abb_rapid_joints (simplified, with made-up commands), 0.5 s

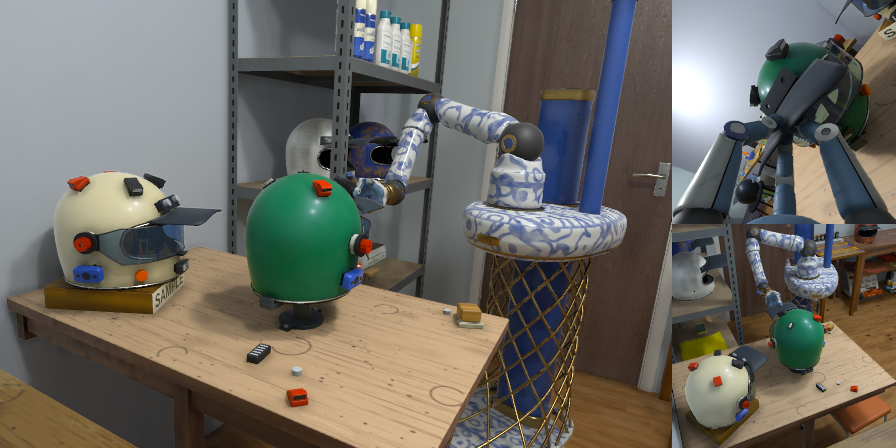R joints 98 70 42 124 81 53 -2, 473 -198 247, 94 35 4, 4 0 -100, 0, tips 0 -9 146, 3 4 145, -3 4 146. Torso joints 589. Base. Camera 1250 654 429, -63 -74 -21, -77 64 5
MoveAbsJ [98.1,69.9,41.7,124.0,81.5,53.0,-1.8], v10, fine, tool0;
g_MoveTo 0.0;
Set_thumb [0.0,-8.8,146.0];
Set_index [3.3,4.2,144.5];
Set_middle [-3.4,4.0,145.5];
Set_torso [588.7];
Set_base [0.0,0.0,0.0];

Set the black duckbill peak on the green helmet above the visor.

MoveAbsJ [97.4,70.6,41.8,123.5,82.0,52.7,-2.3], v20, fine, tool0;
g_MoveTo 33.7;
Set_thumb [0.0,17.3,128.2];
Set_index [-24.1,-14.5,117.8];
Set_middle [26.0,-14.8,117.1];
Set_base [-0.1,0.0,0.0];
